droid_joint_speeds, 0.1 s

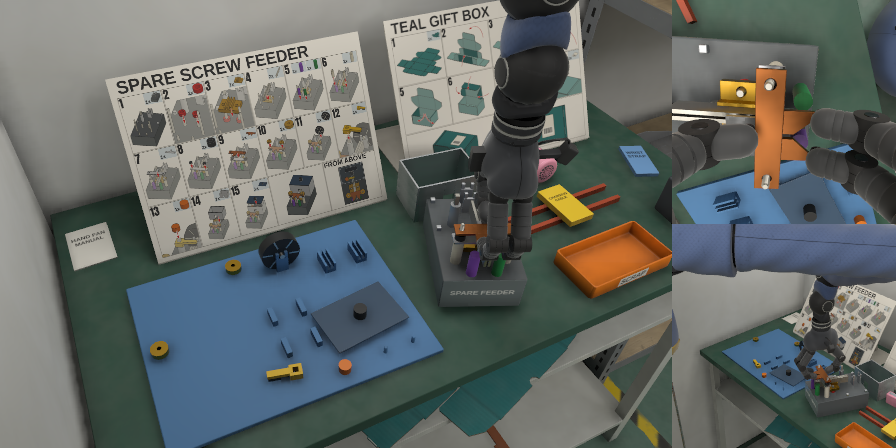R joints 87 62 -116 121 -66 -17 8, 554 -388 133, 1 -2 -100, -74 68 -2, 34, tips 0 -29 158, 15 27 161, -15 27 161. Torso joints 897. Base. Camera 268 198 734, 52 -51 -69, -69 -72 0

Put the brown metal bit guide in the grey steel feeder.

[-0.03, -0.01, 0.00, -0.02, 0.02, -0.02, -0.01, 0.87, 0.000, 0.000, 0.000, 0.000, 0.000, 0.000, 0.000, 0.000, 0.000, 0.000, 0.000, 0.000, 0.00]
